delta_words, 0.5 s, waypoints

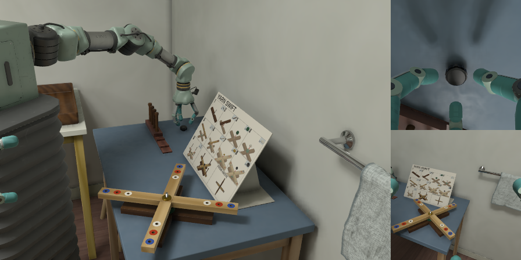R -324 308 559, 79 7 61, 54 39 -75, 142, tips 0 -82 147, 71 41 147, -71 41 147. L -40 650 1521, 1 100 0, 99 -1 -17, 49, tips 0 32 146, 28 -16 146, -28 -16 147. Base. Camera 1477, 1 42 91, 100 -2 0

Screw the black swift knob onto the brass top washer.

R right 1 tipaway 0 L right 1 down 31 open 1t500500500i501500500m499500500 B500500500
